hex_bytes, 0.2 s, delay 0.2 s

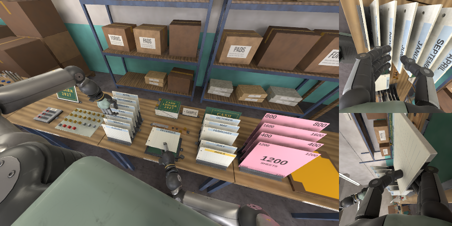R -31 690 344, -23 17 96, 4 98 -17, 0, tips 0 9 135, 23 26 148, 0 26 148, -23 26 148. L -368 557 520, 13 96 24, 21 -26 94, 21, tips 0 20 145, 23 -19 147, 0 -18 147, -23 -18 146. Base. Camera 819, 0 75 66, 100 0 0

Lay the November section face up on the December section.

7FE82D8177EF8027F5FF780080080080080080080080080080080080081B7C4910800800800D5E800800800800800800800800800800800800800800800
